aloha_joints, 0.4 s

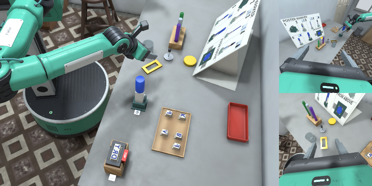R joints 45 102 -49 130 -82 37 -4, 482 -394 166, 59 39 -71, 54 -84 -1, 64. L joints 63 36 -26 113 -83 78 -12, 551 97 365, 22 -87 -45, -97 -23 -4, 110. Torso joints 546. Base. Camera 361 -1108 931, 7 56 -83, 99 -11 1
[1.108, 0.629, -0.461, 1.974, -1.453, 1.360, -0.201, 1.00, 0.785, 1.781, -0.853, 2.266, -1.439, 0.646, -0.062, 0.58, 0.546, 0.000, 0.000, 0.000]

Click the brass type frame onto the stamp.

[1.107, 0.629, -0.461, 1.975, -1.452, 1.359, -0.201, 1.00, 0.657, 1.635, -0.928, 2.310, -1.983, 0.558, 0.372, 0.58, 0.546, 0.000, 0.000, 0.000]
